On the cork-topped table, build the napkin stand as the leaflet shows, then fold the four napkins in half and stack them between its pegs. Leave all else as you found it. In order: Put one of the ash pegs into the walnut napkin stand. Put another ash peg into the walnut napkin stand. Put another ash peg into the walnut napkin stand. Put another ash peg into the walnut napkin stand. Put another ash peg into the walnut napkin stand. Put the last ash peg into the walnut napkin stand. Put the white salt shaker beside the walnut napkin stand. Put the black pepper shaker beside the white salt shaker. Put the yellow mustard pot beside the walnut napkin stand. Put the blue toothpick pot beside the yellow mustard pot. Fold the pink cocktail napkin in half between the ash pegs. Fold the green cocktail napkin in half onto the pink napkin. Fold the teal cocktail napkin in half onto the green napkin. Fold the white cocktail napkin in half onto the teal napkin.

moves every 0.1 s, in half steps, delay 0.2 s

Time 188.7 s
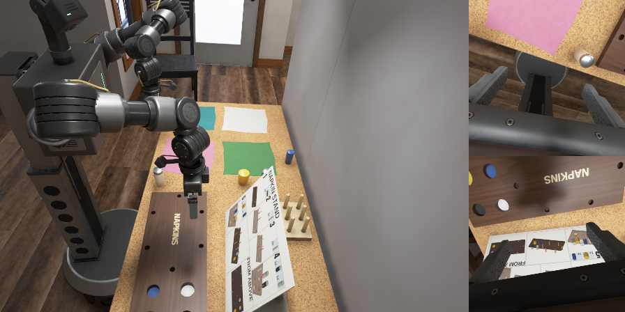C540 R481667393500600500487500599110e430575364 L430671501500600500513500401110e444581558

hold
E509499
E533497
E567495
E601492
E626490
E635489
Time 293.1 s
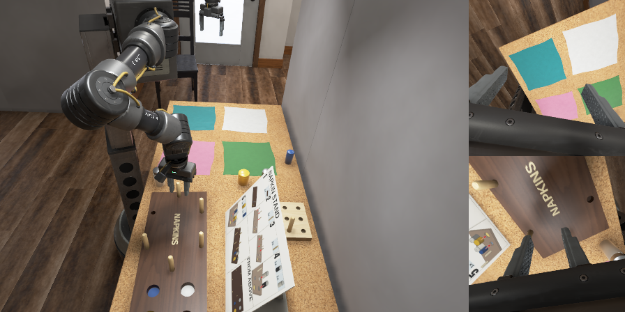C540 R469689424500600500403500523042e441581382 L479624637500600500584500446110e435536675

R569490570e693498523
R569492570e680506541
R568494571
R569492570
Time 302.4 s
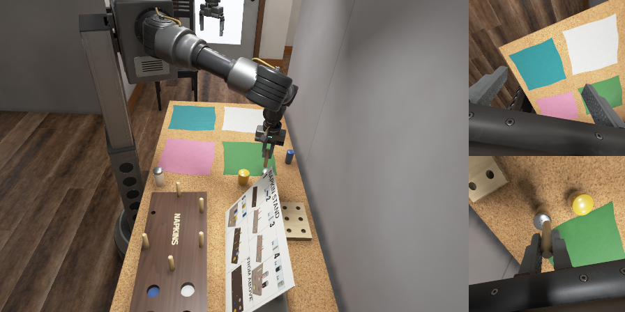C540 R541690474501600500403501523015e528590424 L479624637500600500584500446110e435536675

R403518473
R405516472
R405518472
R405516472
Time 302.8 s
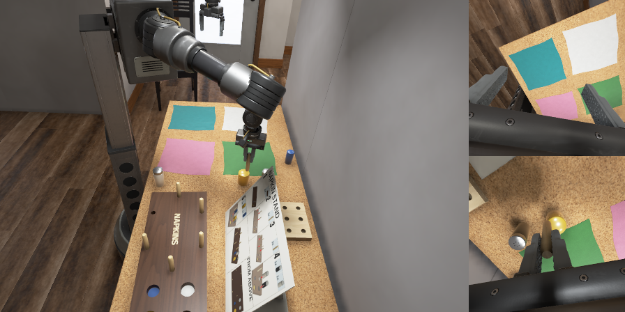C540 R523694469500600500403500523015e523592417 L479624637500600500584500446110e435536675

R406516469
R409516463
R414516454e456508457
R419516447e447500448
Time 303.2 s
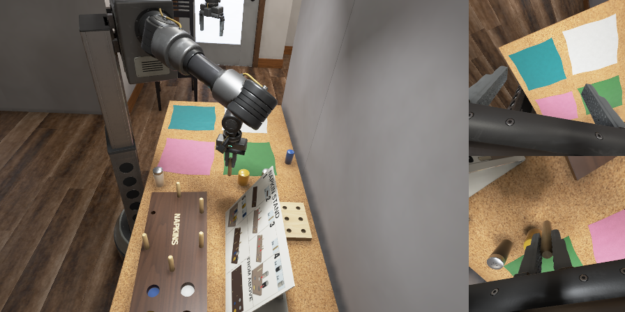C540 R505697464500600500403500523015e517596411 L479624637500600500584500446110e435536675

R421514441
R422514439
R420514440
R420516440
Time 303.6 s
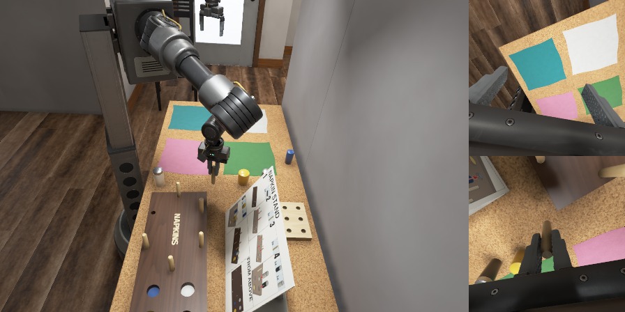C540 R489700453500600500403500523015e505595401 L479624637500600500584500446110e435536675

R420514440
R423512441
R420510440
R421508441
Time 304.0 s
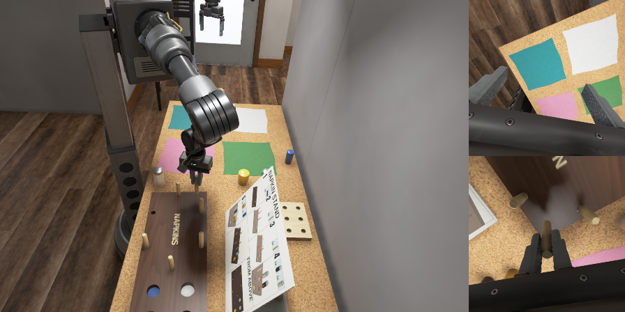C540 R474703442500600500403500523015e492592392 L479624637500600500584500446110e434536675

R419506442
R418506450e476514492
R416506458e478532496
R406508469e474554497
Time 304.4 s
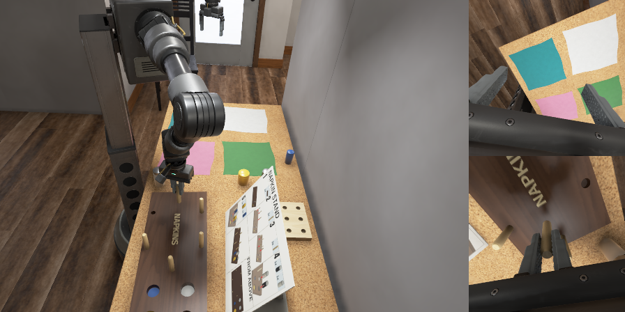C540 R459704431500600500403500522015e486590389 L479624637500600500584500446110e435536675

R402508476e466566499
R424512487
R446518491
R470520498
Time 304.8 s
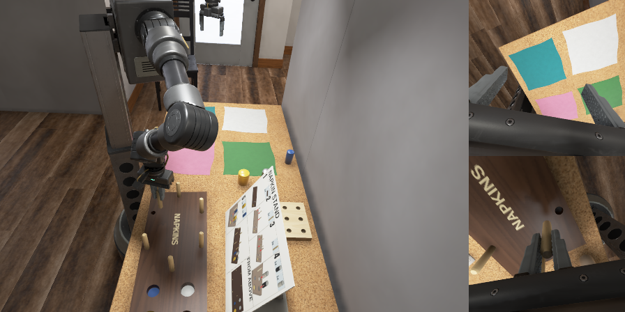C540 R443706427500600500403500522015e482598389 L479624637500600500584500446110e435536675

R484516499
R496508500
hold
hold
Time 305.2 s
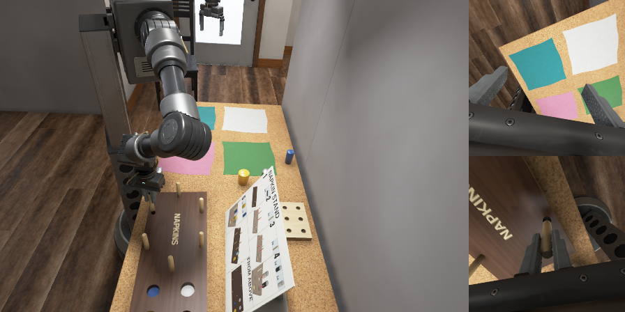C540 R438709426500600500403500522015e478606390 L479624637500600500584500446110e435536675

hold
R500502500
R500506500
R500510500
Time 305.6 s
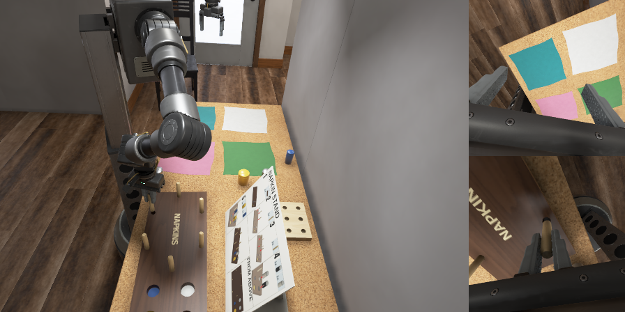C540 R438709426500600500403500523015e478606390 L479624637500600500584500446110e435536675

R500510500
R500510500
R500510500
R500512500
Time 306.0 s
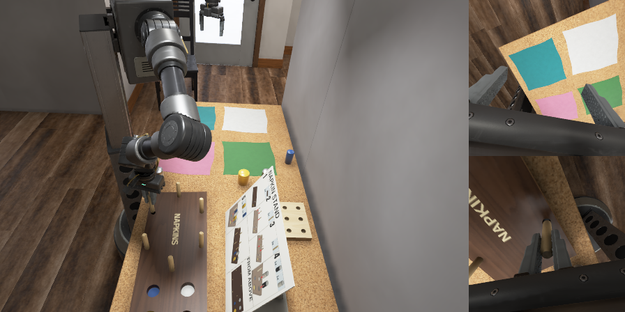C540 R438711426500600500403500523015e478608391 L479624637500600500584500446110e435536675

R500512500
R500512500
R500510500
R500510500
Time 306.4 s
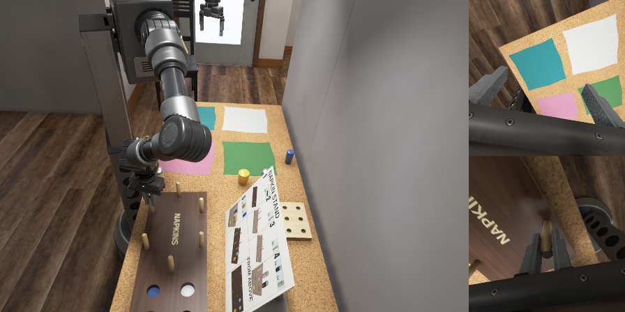C540 R438713426500600500403500522015e478609391 L479624637500600500584500446110e435536675

R500510500
R499512498
R499512498
R500510500
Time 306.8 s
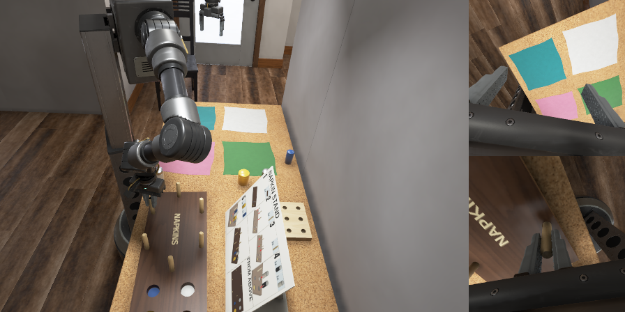C540 R438715426500600500403500522015e478610392 L479624637500600500584500446110e435536675

R500510500
R500510500
R499514498
R500500500
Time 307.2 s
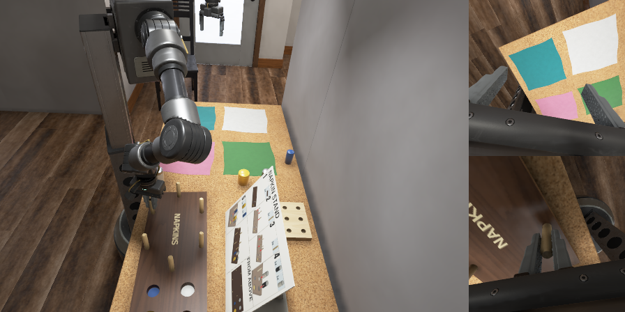C540 R438717426500600500403500523015e478611392 L479624637500600500584500446110e435536675

hold
hold
R499500498
hold
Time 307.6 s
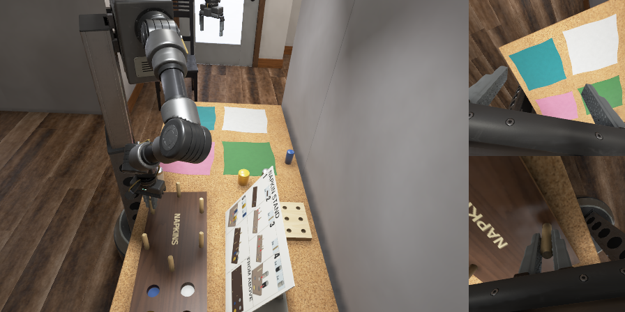C540 R438717426500600500403500523015e478611392 L479624637500600500584500446110e435536675

hold
R498500501500500500527
hold
hold
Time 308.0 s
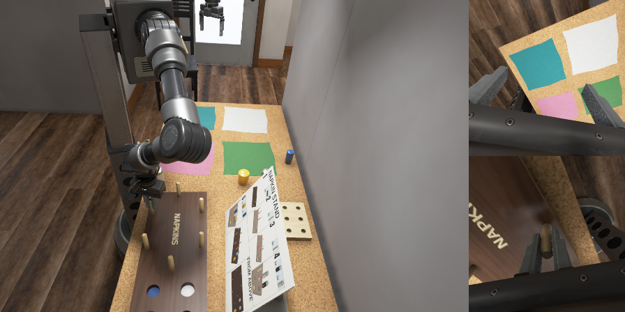C540 R438717426500600500403500523015e478611392 L479624637500600500584500446110e435536675

hold
hold
hold
hold
